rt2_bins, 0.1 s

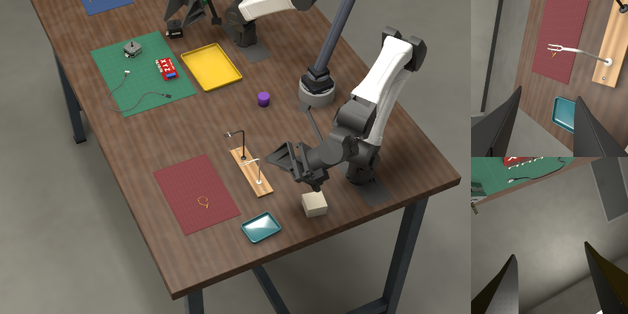R 263 -341 124, 94 29 -20, -25 95 19, 75. L 290 262 148, 73 -36 -59, -63 1 -78, 60. Camera 939 1274 1561, -31 -58 -76, -88 48 -1

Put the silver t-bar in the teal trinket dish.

0 128 128 128 128 128 128 0 128 118 130 149 127 118 71
